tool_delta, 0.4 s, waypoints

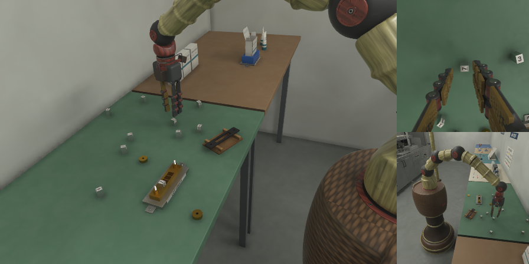R -135 543 960, -1 100 0, 80 1 -60, 36. Base. Camera 618, -4 57 82, 100 7 0

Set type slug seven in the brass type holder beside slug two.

R500500507499500500500 B500500500
